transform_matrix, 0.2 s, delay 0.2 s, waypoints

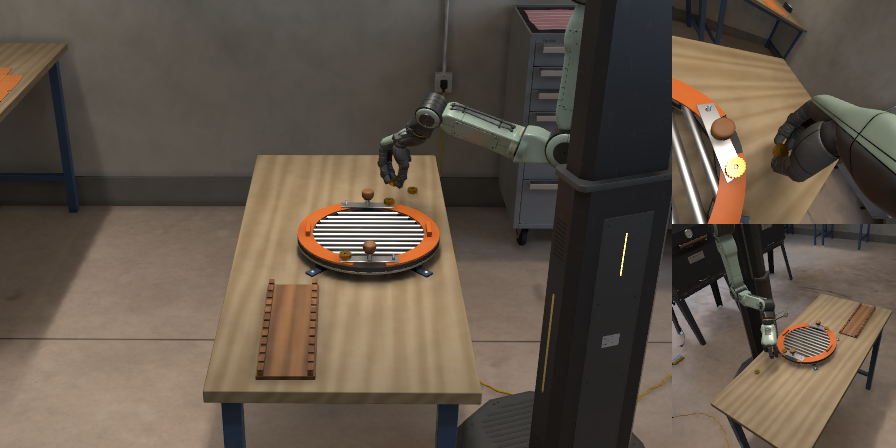R 408 318 92, 1 0 -100, 97 23 1, 20, tips 19 35 148, 31 73 150, 8 75 149, -13 51 68. Base. Camera -1755 1201 1140, 85 -28 -45, -32 -95 0
matrix: -0.229 0.973 0.005 0.408 0.973 0.229 0.002 0.318 0.001 0.005 -1.000 0.092; gripper: 0.020; thumb: 0.019 0.035 0.148; index: 0.031 0.073 0.150; middle: 0.008 0.075 0.149; ring: -0.013 0.051 0.068
base: 0.000 0.000 0.000

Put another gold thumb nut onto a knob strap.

matrix: -0.096 0.995 -0.001 0.392 0.995 0.096 0.000 0.397 0.000 -0.001 -1.000 0.142; gripper: 0.006; thumb: 0.020 0.045 0.146; index: 0.030 0.067 0.148; middle: 0.008 0.072 0.148
